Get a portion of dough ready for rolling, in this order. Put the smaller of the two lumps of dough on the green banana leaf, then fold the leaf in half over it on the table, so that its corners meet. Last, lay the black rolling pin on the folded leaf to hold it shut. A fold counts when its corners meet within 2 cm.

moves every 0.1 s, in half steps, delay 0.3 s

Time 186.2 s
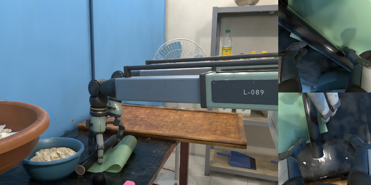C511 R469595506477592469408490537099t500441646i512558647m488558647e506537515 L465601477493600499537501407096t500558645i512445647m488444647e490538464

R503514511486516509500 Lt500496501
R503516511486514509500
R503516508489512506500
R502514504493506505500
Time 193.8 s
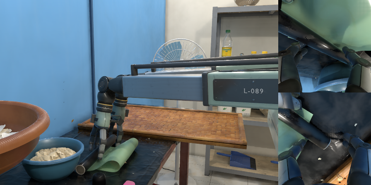C511 R476601514480598497456494590101t500440645i512558647m488558647e511538507 L465599478483597482537489408096t500557646i512444647m488444647e495538473

hold
Rt500502501
Rt500503501
hold
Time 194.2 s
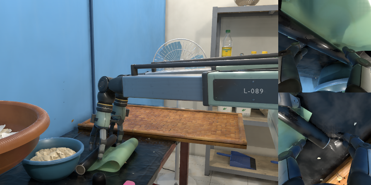C511 R476600514480598497456494590101t500439645i512558647m488558647e512538508 L465599478483597481537489408095t500557646i512444647m488444647e495538473

hold
R500500500501502499500t500503501 L499506499499500499500
R500498497503502497500t500504501 L499506499500500497500
R498496496504506493500 L499506499504500496500
R500494497502508489500t500503500 L498508496505500494500i500499500
R501496499503512484500 L498508496504500496500
R503498500503514481500t500500499 L500506497504500496500
R503500500503514481500t500498500
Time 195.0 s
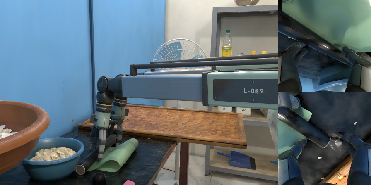C511 R476600514483599499458494591098t500442646i512558647m488558647e511538507 L465599478485597484537490407095t500557646i512445647m488444647e494537473

R503500500503514481500t500498500
R503502503502510486500t500498500 L500504500
R501504501501506490500
R501506501
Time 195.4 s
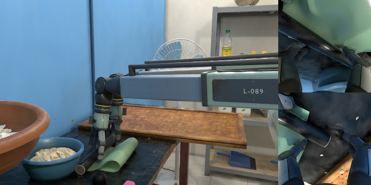C511 R477600514494600501466497594098t500442646i512558647m488558647e505537506 L465600478487598487536493407095t500557646i512444646m488444647e493537470

R500506500
hold
R501502501
hold
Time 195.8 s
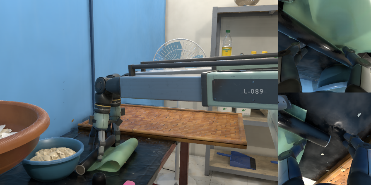C511 R477601514500600502469498595099t500441646i512558647m488558647e501537505 L465600478487598487536493407095t500557646i512444646m488444647e493537470

R502502504
R502500504
R503500505 Li500498501
R503500505
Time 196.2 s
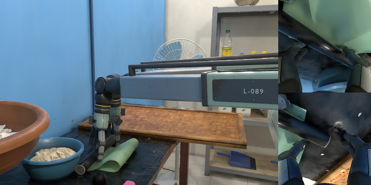C511 R477601515500600502469498595100t500441646i512558647m488558647e501538506 L465600478487598487536493407095t500557646i512444646m488444647e493537470

R503500505
R502500504 Li500498500
R502500504
Rt500501500
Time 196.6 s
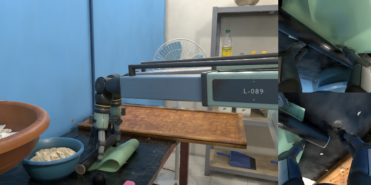C511 R478601515500600502469498595100t500440645i512558647m488558647e502538506 L465600478487598487536493407095t500557646i512444647m488444647e493537470

hold
Rt500502500
Li500497500
hold
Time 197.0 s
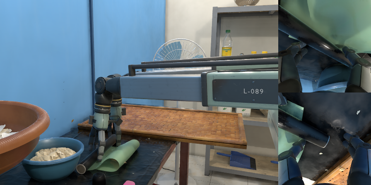C511 R478601516500600502469498595100t500440645i512558647m488558647e502538507 L465600478487598487536493407095t500557646i512444647m488444647e493537470

hold
hold
R500500503
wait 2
R501500501501500501500
R501500501504500501500t500502501
R500500500506500503500
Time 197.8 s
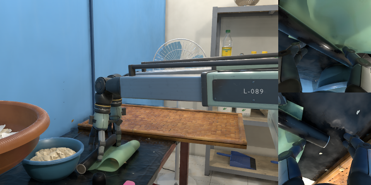C511 R478601516500600502469498595100t500440645i512558647m488558647e502538507 L465600478487598487536493407095t500557646i512444647m488444647e493537470

R499500499507500501500
L499502499501500499500
R500502500504500501500 L500498497506500500500
Rt500503500 L500494497508500500500
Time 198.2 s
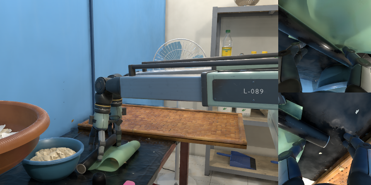C511 R478601516499600503469496595100t500440645i512558647m488558647e503538507 L465600478487598487536493407095t500557646i512444647m488444647e493537470

L499490499510500501500t500503500i500497500m500497500
L499488501510500498500i500499500
L499490504507502495500t500505500i500497500m500495500
Rt500503501 L497494506507502493500m500496500
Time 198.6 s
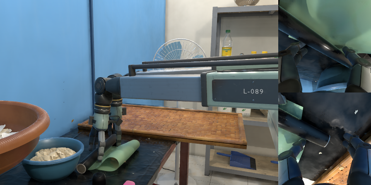C511 R478601516499600505469495595100t500440646i512558647m488558647e503537506 L465600477487599490536496407096t500557646i512442647m488444647e493537468

L497498506505502491500t500505500i500495500m500494500
L496500504502502491500m500496500
L497500506503504494500t500504500m500497500
L497502506
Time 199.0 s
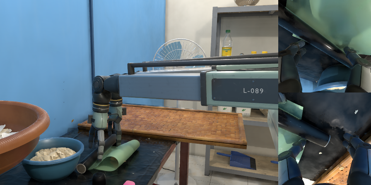C511 R478601516499600505469495595100t500440645i512558647m488558647e503537505 L465598478489599496536500407104t500561646i512440647m488440647e492536466

Rt500504501 L500504503501502499500i500499500
L500508500
L500510500
L500512500501500501500
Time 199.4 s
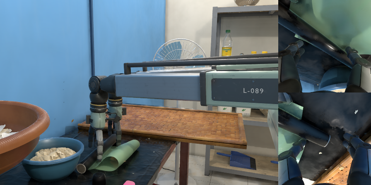C511 R478601516499600505469495595100t500440645i512558647m488558647e503537506 L465599479493600498534500406112t500566646i512436647m488436647e489536466

L500512500
L500510500
L500508500
Lt500499500
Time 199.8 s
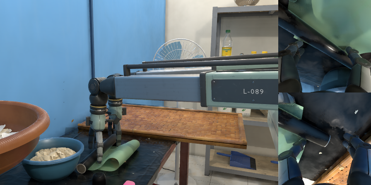C511 R478601516499600505469495595100t500441646i512558647m488558647e503537506 L464601479493600498534500406114t500566646i512435647m488436647e489537466

L500506497503500500500
Lt500498500
Lt500498500
L500506500
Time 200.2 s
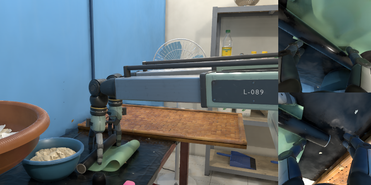C511 R478601516499600505469495595100t500441646i512558647m488558647e503537505 L464602479493600498534501406114t500567646i512435647m488436647e489538466

Lt500498500
L500506500499500501500
Rt500503500 L500506500497500503500
L500508500497500503500
L500508500497500503500t500498501
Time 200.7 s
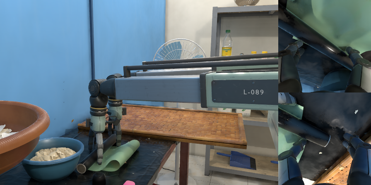C511 R478601516499600505469495595099t500441646i512558647m488558647e503537506 L464602479493600499534501406114t500567645i512435647m488436647e489538466

L501508501496502502500i500501500
hold
L503508500497504500500
L504508501497506500500
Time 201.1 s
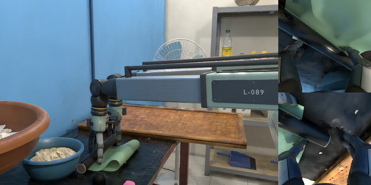C511 R478601516498600505469495595099t500441645i512558647m488558647e503538505 L464602479491600497534501406113t500566645i512435646m488436647e490538466

Rt500502501 L504508501499508499500i500502501
L506508503499510499500i500503501
L507508501500510500500
L507508501500508500500
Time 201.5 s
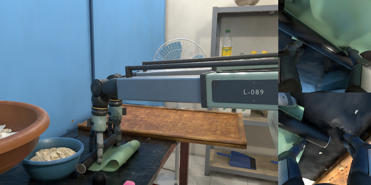C511 R478601516498600505469495595099t500441645i512558647m488558647e503538505 L465602479490599497532500405113t500565645i512433646m488436647e491538467

L504508501499506499500i500504502
L503508500499504499500
Lt500499501i500505502
L503508500
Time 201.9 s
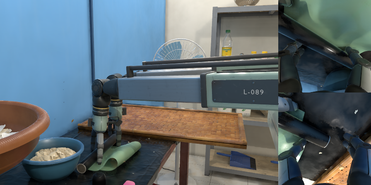C511 R478601516498600505469495595099t500441646i512558647m488558647e503537506 L466602480490600497527500404113t500565645i512433646m488436647e492538467

hold
Li500506501
hold
Rt500502500 Li500506501
L503508500500502500500i500506502
L503508500500504500500t500499500
L503508500500506497500i500507502
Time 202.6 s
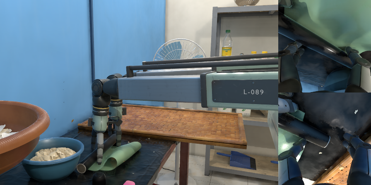C511 R478601516498600505469495595099t500441646i512558647m488558647e503537506 L466602480491600497526500403113t500566646i512434646m488436647e491538467

L504510498500506497500
L506508500500506497500t500499500
L506508500500506497500
L504508498500506497500
L504508498499506499500
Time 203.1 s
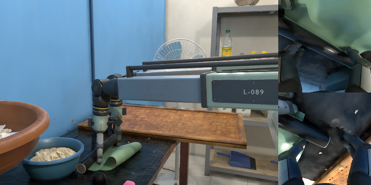C511 R478601516498600505469495595099t500441645i512558647m488558647e503538505 L466602480491600498524500403113t500566646i512435647m488436647e491538467

Rt500501501
L503508500
hold
hold
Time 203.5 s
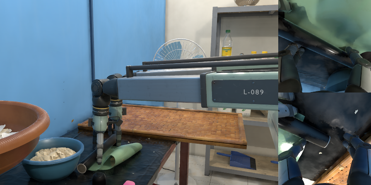C511 R478601516498600505469495595099t500441645i512558647m488558647e503538505 L466602480492600499521500402113t500566645i512435647m488436647e491538466

L501506499501500499500
L501504499506500500500
L500502497507500501500
Rt500502500 L500500497507500501500
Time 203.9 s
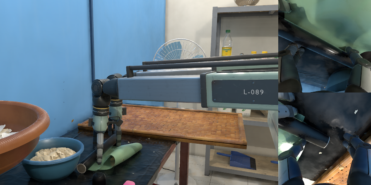C511 R478601516498600505469495595100t500441646i512558647m488558647e503537506 L466602480492600499521501402113t500566645i512436647m488436647e491538466

L499502499507496501500i500497499
L497502497506494500500i500495499
L497504497503494500500
L499506499500494500500
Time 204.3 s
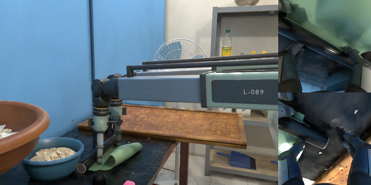C511 R478601516499600505469495595100t500441646i512558647m488558647e503537506 L466601480492600502521504402111t500566645i512440648m488436647e492538465

L499508501496496499500
L499510501494498497500
L500510500494500497500
L500510500496500499500
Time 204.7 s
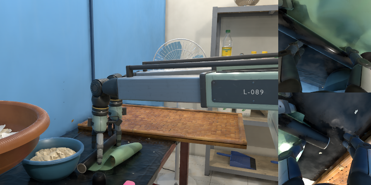C511 R478601516499600505469495595100t500441645i512558647m488558647e503537506 L466601480492600502525504403113t500566645i512436647m488436647e491538464

hold
L503510500499502499500
L503508500499504499500
L504508501497506500500
L504508501497508500500i500501500
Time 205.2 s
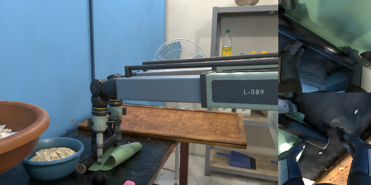C511 R478601516498600505469494595099t500441645i512558647m488558647e503538505 L466602480493600498525500403113t500566645i512435647m488436647e490538466

L506508500497508500500
L507508501499510499500
Li500503501
L506508500500508500500i500504501
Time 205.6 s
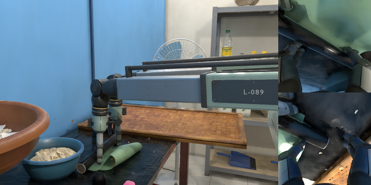C511 R478601516498600505469495595100t500441645i512558647m488558647e503537506 L466602480493600498522500403114t500566645i512434646m488436647e491538466

L506508500500506500500
Li500505502
hold
Li500505502
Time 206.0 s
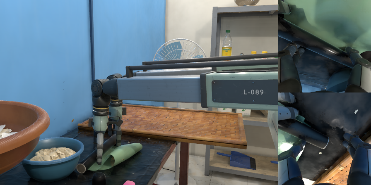C511 R478601516498600505469495595100t500441645i512558647m488558647e503537505 L467602480493600499518500402114t500566645i512433646m488436647e491538466

Lt500499501
Li500506502
hold
L501506499
L501502499i500506501
L501500499i500507501
L500496500499500499500
L499492499500496500500
L496490499500494500500t500499500
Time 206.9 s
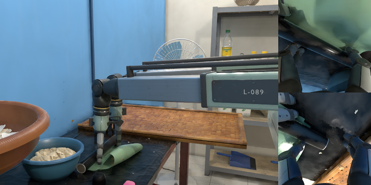C511 R478601516499600505469495595100t500441645i512558647m488558647e503537505 L467602480493600499517500401113t500566646i512435647m488436647e492538466

L496488499500492500500i500501501
L494486500500492500500i500497500
L494484500500492500500t500500499i500496499
L496482499500492500500i500496499
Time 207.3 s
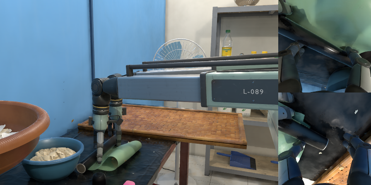C511 R478601516499600505469495595100t500441645i512558647m488558647e503537506 L467600480493600498520500402110t500565646i512440647m488436647e491537466

Rt500502501 L497482497t500501500
L499482499500496500500t500501500
L499488499
hold
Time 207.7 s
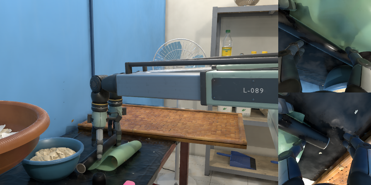C511 R478601516499600505469495595100t500441645i512558647m488558647e503537506 L466598480493600498525500403111t500565645i512436647m488436647e490535467

hold
hold
L503500503499502501500t500503500i500497500m500497500
L504500504497504503500t500505500i500495500m500495500
R500504500500500500500 L507504507496508504500
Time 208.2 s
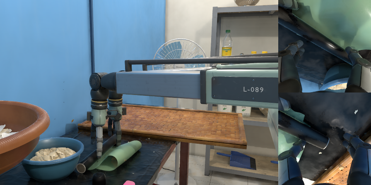C511 R478601516499600505469495595100t500441646i512558647m488558647e503537506 L466596480493600498526500403112t500566646i512436647m488436647e490533466

L506506508493508505500m500497500
R500504500497500500500 L506510508493508505500
R500504500497500500500 L503512508493506505500
L502514504493504505500
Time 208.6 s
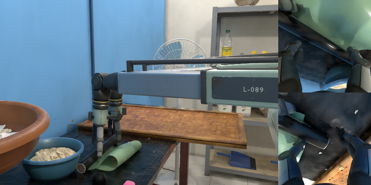C511 R478601516499600504469495595100t500441646i512558647m488558647e503537506 L466596480491600496523498403122t500570646i512431647m488431647e491533468

R500502500499500499500 L500512503495502503500
L501512501496500502500
Rt500501500 L500510500
hold
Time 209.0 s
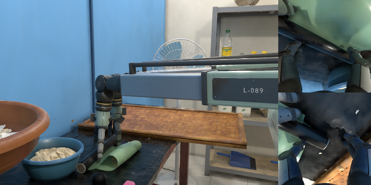C511 R478601516499600502469498595099t500441646i512558647m488558647e503538507 L467599482489599492520495402123t500571646i512431647m488430647e493536471

R499500499
R497500497
R497500497 L500502500497500500500
R496500496
R496500496
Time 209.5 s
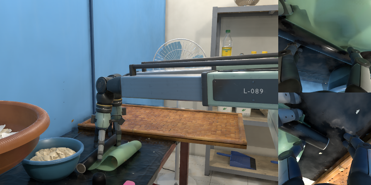C511 R478601516500600502469498595099t500441646i512558647m488558647e502538507 L467600482488599491520494402123t500571646i512430647m488430647e494537472

R496500496
Rt500500499
R497500497
Rt500499500
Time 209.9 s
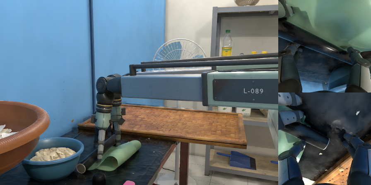C511 R478601516500600502469498595099t500442646i512558647m488558647e502538507 L467600482488599491520493402123t500571646i512430647m488430647e494537472

R499500499
hold
Rt500499500
hold
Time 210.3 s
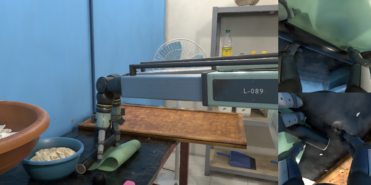C511 R477601516500600502469498595099t500442645i512558647m488558647e501538507 L467600482488599491519493402123t500571646i512430647m488430647e494537472

hold
Rt500499500 L500498500500498500500
L499492499503496500500
L499482499503496500500
L498472496506494500500
L495454493507490501500
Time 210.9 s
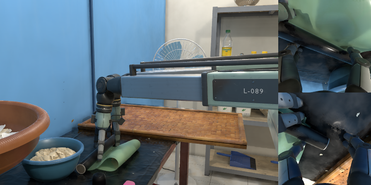C511 R477601516500600502469498595100t500441645i512558647m488558647e501538507 L467600482488599491520494402123t500571646i512431647m488430647e494537472

L494438486510486501500
L489422474511478499500
R501498499 L482414460514472499500
R501494499 L470424444516466501500
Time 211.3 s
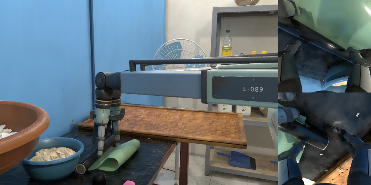C511 R477601516500600502469498595100t500441645i512558647m488558647e501538507 L466594481488599494525498403123t500571646i512431647m488430647e494533470

R500492497 L458442433516464501500
R499492499 L457460434513466501500
R500492500 L462476444510474501500
R499490501 L475486465507484501500
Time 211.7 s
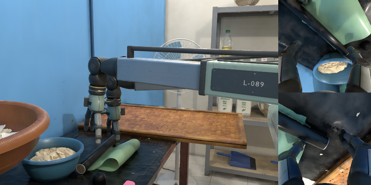C511 R477601515500600502469498595100t500441645i512558647m488558647e501538507 L462580473488599501542506409123t500571646i512431647m488430647e491521461

R500490500
R500490500 L497496497500498500500
R500490500t500501500 L500498500
R500488500
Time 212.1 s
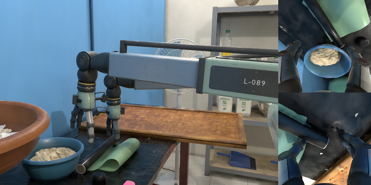C511 R477600515500600502469498595100t500440645i512558647m488558647e501537506 L456576464487599506555512417123t500571646i512431647m488430647e486517449

R500486500
R503484500
R503484500
R503484500
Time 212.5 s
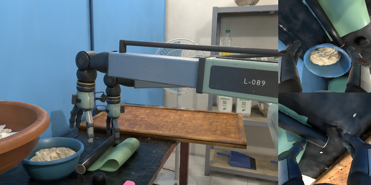C511 R477598515499600502469498595100t500441645i512558647m488558647e501535506 L456576464487599505555511418123t500571646i512431647m488430647e485517449

R503484500
R501488499
R501492499
hold
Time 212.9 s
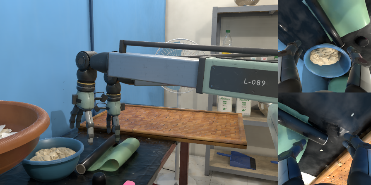C511 R477596515499600502469498595099t500441645i512558647m488558647e501533506 L456576464487599505555511417123t500571646i512431647m488430647e486517449

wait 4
R501496499
hold
hold
hold
L512502514497508500500
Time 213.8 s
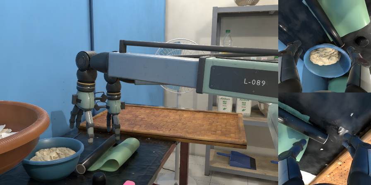C511 R477594515500600502469498595099t500441645i512558647m488558647e502532506 L456576464487599505555511417123t500571646i512431647m488430647e486517449

L523508528496516499500
L534514546491526498500
L540520554490530496500
L538532556490534496500
